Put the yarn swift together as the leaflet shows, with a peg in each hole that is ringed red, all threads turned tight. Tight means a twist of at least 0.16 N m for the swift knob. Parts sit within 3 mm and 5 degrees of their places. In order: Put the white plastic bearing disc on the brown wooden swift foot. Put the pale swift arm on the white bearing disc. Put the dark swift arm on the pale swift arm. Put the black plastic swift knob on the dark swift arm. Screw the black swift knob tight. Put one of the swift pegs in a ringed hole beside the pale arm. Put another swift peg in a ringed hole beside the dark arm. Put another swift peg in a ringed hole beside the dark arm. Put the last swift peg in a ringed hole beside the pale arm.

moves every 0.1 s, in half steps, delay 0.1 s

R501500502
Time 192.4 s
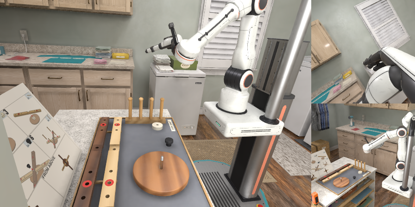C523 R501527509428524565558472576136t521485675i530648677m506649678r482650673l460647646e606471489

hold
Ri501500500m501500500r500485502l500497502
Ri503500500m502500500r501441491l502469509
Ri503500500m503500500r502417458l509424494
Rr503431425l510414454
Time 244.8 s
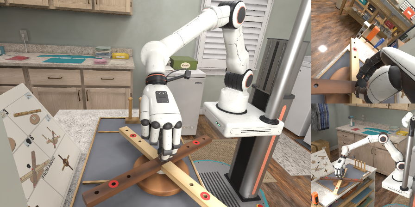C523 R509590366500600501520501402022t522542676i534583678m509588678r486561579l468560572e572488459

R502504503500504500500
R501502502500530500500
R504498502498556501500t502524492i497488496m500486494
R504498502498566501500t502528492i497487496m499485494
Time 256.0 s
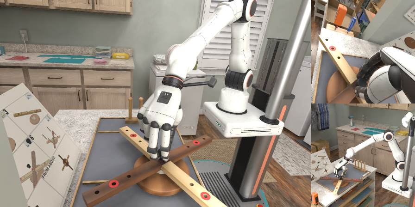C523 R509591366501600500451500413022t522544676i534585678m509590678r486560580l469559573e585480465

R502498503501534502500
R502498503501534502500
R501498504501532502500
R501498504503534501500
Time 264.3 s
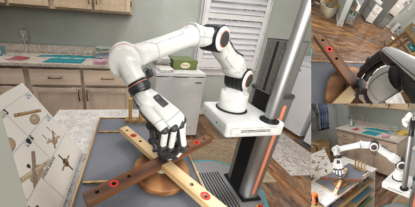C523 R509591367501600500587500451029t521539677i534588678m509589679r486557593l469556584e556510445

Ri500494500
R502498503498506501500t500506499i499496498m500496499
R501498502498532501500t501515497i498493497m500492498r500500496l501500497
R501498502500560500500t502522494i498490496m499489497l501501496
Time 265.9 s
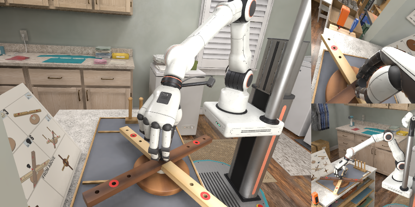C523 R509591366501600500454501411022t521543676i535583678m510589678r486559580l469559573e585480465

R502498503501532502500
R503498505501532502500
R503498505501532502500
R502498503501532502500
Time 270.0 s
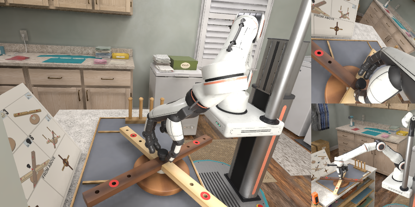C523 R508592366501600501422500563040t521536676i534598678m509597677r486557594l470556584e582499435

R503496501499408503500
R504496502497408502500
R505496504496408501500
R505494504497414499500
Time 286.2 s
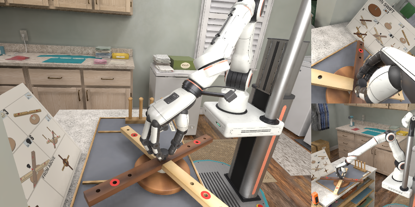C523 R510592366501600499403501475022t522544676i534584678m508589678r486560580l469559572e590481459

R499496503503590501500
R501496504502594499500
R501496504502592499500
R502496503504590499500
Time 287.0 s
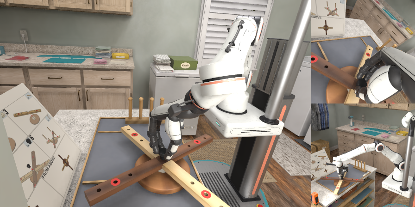C523 R509592367499600500452500588022t522544676i534583678m508589678r485561579l469559572e579506430

R504496502501534497500
R506496501
hold
hold
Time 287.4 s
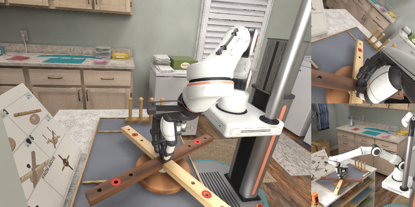C523 R509592367500600500466500594022t521544676i534583678m508589678r485561579l469559572e576512427

Rt501517495i498490497m500489496
Rt500503499i500498499m500498499
Rt500499500i500501500m500501500
Rt500499500i500501500m500501500
Rt499498500i499501500m500501500
R504498502500500500500t500497500i499501499m500501499
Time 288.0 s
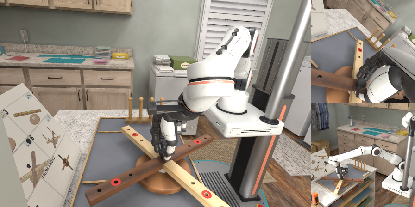C523 R509591367500600500465500594026t522542676i535587678m508593679r485561579l469559572e576512427

Rt500493500i500510499m500506499r500498503l501498503
Rt500495500i499511499m500507499r500499505l500498505
Ri499511500m501505500r501496507l501496506
Ri499503500m501500500r500498508l501498507
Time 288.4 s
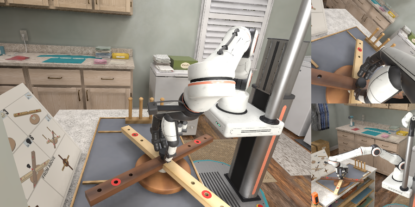C523 R509591367500600500466500594041t521536676i534597677m508599678r486559584l469557576e576512427

R499498503i500499500r500500505l501500505
Rm500498500r500500506l500501504
R499498503500488500500t500500501i500498501r500500503l501500503
R501498502500458500500r500500503
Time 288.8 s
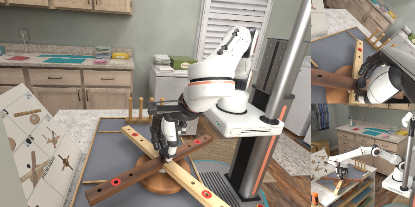C523 R509592367500600500464500593041t521536676i534598677m509598678r486557592l469556582e576511428

R504496502500434500500r500500501
R504496502498424501500l500500501
R504496502498416501500
R504496502498412501500
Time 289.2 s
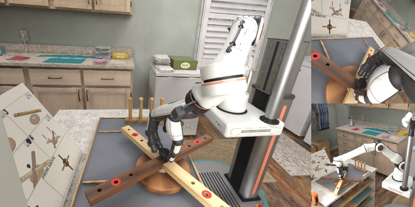C523 R509592367501600501424500565040t521536677i533597678m509597678r486557593l470555584e584495439

R506494501498410501500
R504494502498410501500
R504496502497408502500
R505496504497412502500
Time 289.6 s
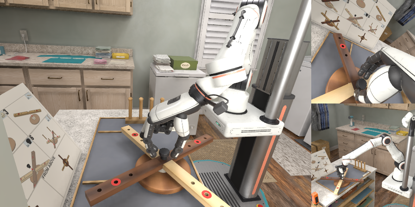C523 R509592366501600502401501510040t521536677i533597678m509597678r486557593l470555585e589485451

R505496504497428502500
R502496503497448499500
R502498503497458499500
R501496504497460499500
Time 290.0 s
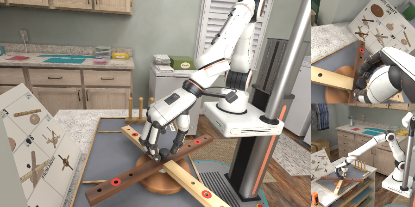C523 R510592366500600502411501454040t521536677i533597678m509597678r486557593l470555585e590479462

R501496504497460499500
R499496503497464499500
R501498502497466499500
R499498503499468498500
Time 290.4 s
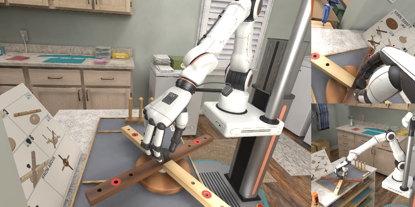C523 R510592367500600501428501430040t521536677i533597678m509597678r486557593l470555585e589479465

R499498503499468498500
R501496502497468499500
R502496503497466499500
R502496503499464498500
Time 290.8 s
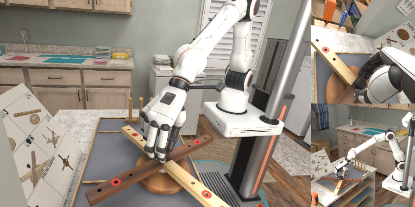C523 R510592367499600501448501415040t521536677i533597678m509597678r486557593l470555585e586479465

R501498502499462498500
R499498503499458498500
R501498502498456497500
R501496502498456497500
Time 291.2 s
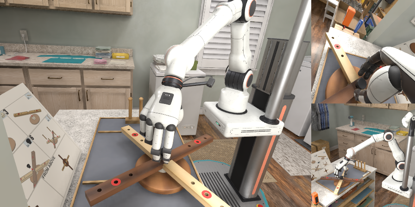C523 R510592367499600501476501403040t521536677i533597678m509597678r486557593l470555585e581482464

R499498503499444498500
R499498503499428498500
R499498503499422498500
R501498504501416497500
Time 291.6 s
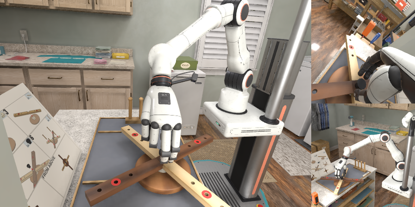C523 R510592367499600500523501403040t521536677i533597678m509597678r486557593l470555585e571489459

R501498504502416496500
R498500504502416496500
R498500504502420496500
R499500503502440496500
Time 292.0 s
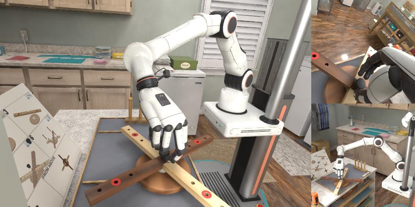C523 R510591367499600500571501429040t521536677i533597678m509597678r486557593l470555585e562499451

hold
hold
R504498502502500499500
hold
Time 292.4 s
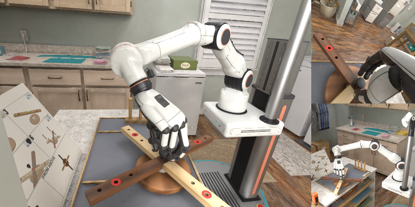C523 R510592368500600500587500450040t521536677i533597678m509597678r486557593l470555585e557508446

Rt500501500i500498500
R502498503t500506500i500494500m500495501
R503498505i500494500m500495501
R505498504t500506500i500493500m500495500
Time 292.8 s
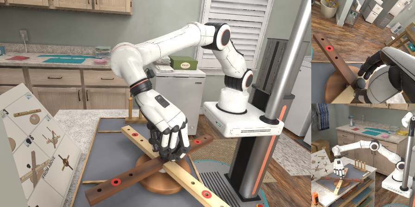C523 R510592368500600500587500450034t521539677i533593679m509595678r486557593l470555585e557508446

R505498504t500500499i500493499m500494499
R505498504i500493499m500494499
Ri500494500m500495500
Rt501509498i500498499m500498499l500500499
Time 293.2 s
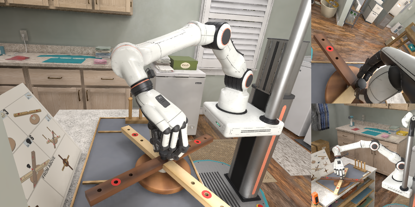C523 R511592368500600500587500450027t521538676i534585678m509589678r486557593l470555585e557508446

Rt503523494i499494497m499493496r500500496l501501497
R502498503500520500500t504534490i498488495m499488494l501501496
R504496502500554500500t504534489i497486495m499485494r500500496l501501496
R506496501498576501500m500485494r500500496l501501496
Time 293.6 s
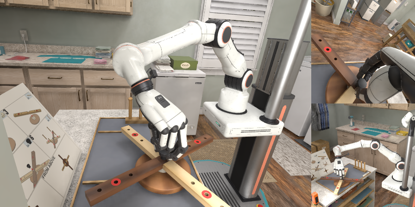C523 R510592368500600501576501435023t521543676i534584677m508589677r486557589l470556581e560502449

R506496501498584501500i497486495r500500496
R503496501497586502500r500501496l500501497
R503496501497584502500r500501496l500501497
R504496502497582502500
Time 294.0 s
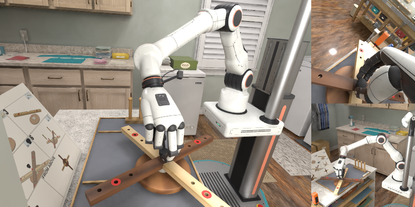C523 R511592368501600501522501403023t520542676i533584677m509589678r486558584l470558576e572488459

R504496502497574502500r499501496l500501497
R504496502498558504500
R504496502499548503500
R504498502499544503500m499484493r500502498l500501498
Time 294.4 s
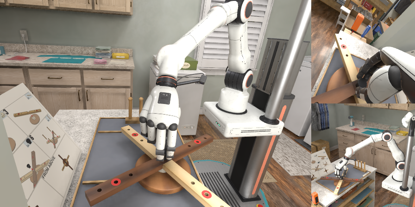C523 R511592367501600500475501403023t519543676i534584677m509589678r486559581l469559573e582481464

R504498502499544503500
R504498502501540502500
R502498503501534502500
R502498503501532502500
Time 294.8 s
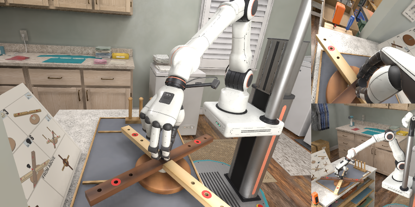C523 R511592367501600500450501413023t520543676i534585677m509590678r486560579l469560572e586479466

R502498503501532502500
R502498503501532502500
R502498503501532502500
R502498503501532502500
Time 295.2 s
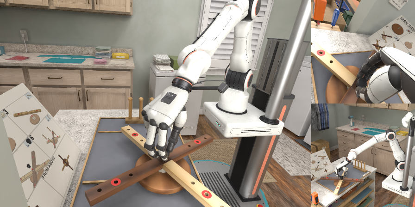C523 R511592367501600500429500430023t520544676i534585678m509590678r486560579l469560572e589479465

R502498503501536502500
R502498503503540501500
R502498503503542501500
R502496503501542502500t506530489i497484494m499482492r499501500
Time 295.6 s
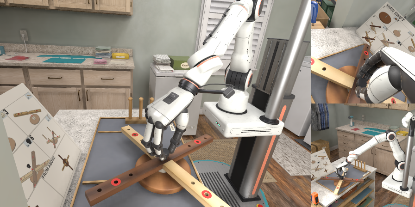C523 R510592367501600500412501453023t520544676i534585678m509590678r486560579l469560572e591479463

R502496503501546502500
R501496504502566499500
R499496503502584499500
R501496502503590501500
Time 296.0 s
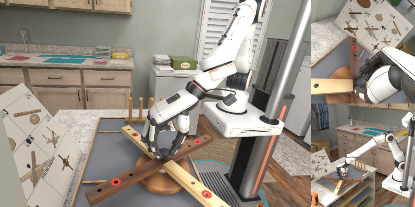C523 R510592367501600499400501500023t522544676i534586678m508589678r485561579l469560572e590483454

R502496503503592501500
R502496503503590501500t503530490
R502496503502590499500
R502496503502584499500
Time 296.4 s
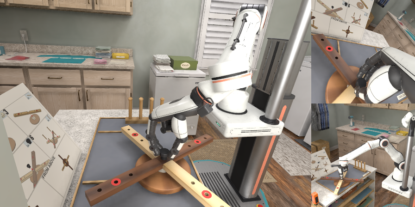C523 R510592367499600499423500564023t523544676i534586678m508589677r485561579l469560572e584495439

R502496503502580499500
R502496503501574497500t501530489m500484493
R505496504501548497500
hold
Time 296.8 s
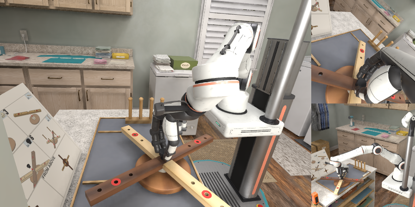C523 R509592367499600500465500594023t522544676i534586678m509589678r485561579l469560572e576510428

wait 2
Rt501517495i498491497m499491496
Rt500502500i500499500m500499500
Rt500499500i500501500m500501500
Rt500499500i500501500m500501500
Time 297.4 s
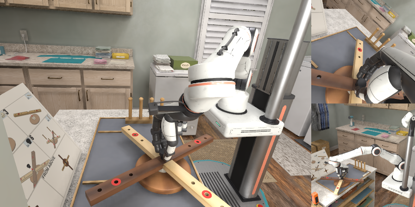C523 R509592367500600500466500594025t522542677i534587678m509591678r485561580l469560572e576511428

R504498502t500498499i499502499m500501499
Ri499502499m500502499
Rt499494500i499509500m500507500r500499502l500499502
Ri500509500r500499506l501497508
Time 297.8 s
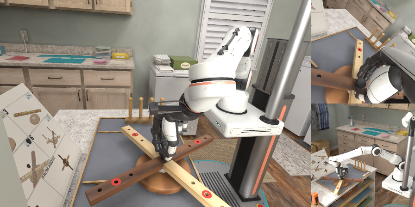C523 R510592367500600500465500594030t522540676i534590677m509593677r485561580l469560572e576511427

Ri500507500m500503500r500498505l501498505
Ri500501500r500498509l501498508
Rm500499500l501499506
Rr500501505
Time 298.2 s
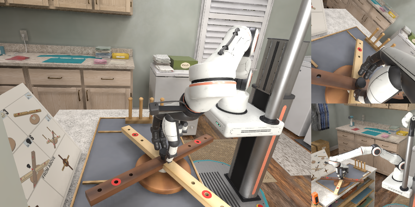C523 R510592367500600500465500594041t521535676i534598678m509598678r486558589l469556580e576511428

R501498504500486500500r500500503
R502498503500454500500l501500501
R504496502500430500500
R503494501498420501500r500499501
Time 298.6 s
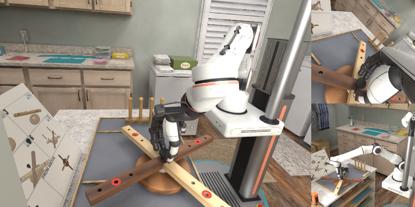C523 R510592367501600501445500583041t521535676i534597678m509597678r486558593l470556584e581501433

R501496502498416501500
R504496502499412503500
R506496501499410503500
R504496502498408501500
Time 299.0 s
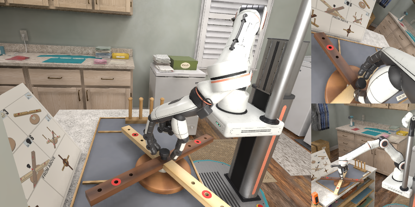C523 R510592367501600501406500533041t521535676i534597678m509597678r486557594l470556584e588487448

R502496503497408499500
R505496504496414501500
R503494505497432502500
R502494503496452501500
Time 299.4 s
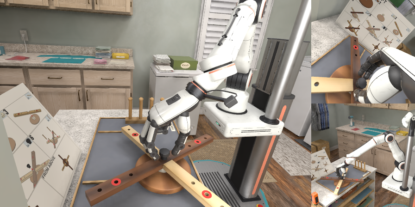C523 R511592367500600502405501468041t521535676i534597678m509597678r486557594l470556584e591480461

R501496502497458499500
R501498504497460499500
R501498504497462499500
R499496503497464499500
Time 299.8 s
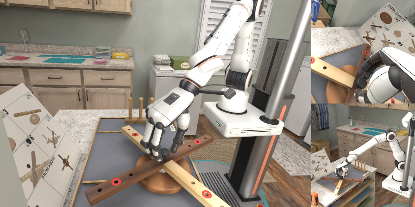C523 R511592367500600501420501439041t521535676i534597678m509597678r486557594l470556584e590479464

R501496502497468499500
R499498503499468498500
R499498503499468498500
R499498503497468499500
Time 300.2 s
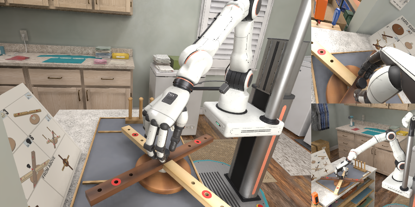C523 R511592367500600501438501421041t521535676i534597678m509597678r486557594l470556584e588479465

R502498503497470499500
R502498503499466498500
R501496502499460498500
R499496503499458498500
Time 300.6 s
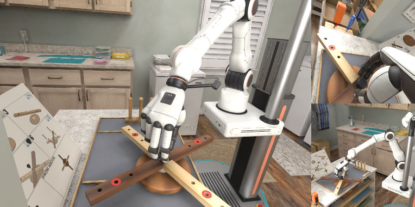C523 R511592368500600501460501408041t521535676i534597678m509597678r486557594l470556584e584480465

R499498503499456498500
R501498502497454499500
R501498502499444498500
R499498503499430498500
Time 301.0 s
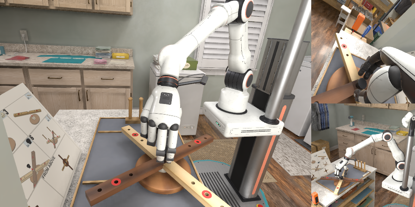C523 R511592368499600500494500400041t521535676i534597678m509597678r486557594l470556584e578484463

R498498504501420497500
R499500506501418497500
R499500506501414497500
R499500506502416496500
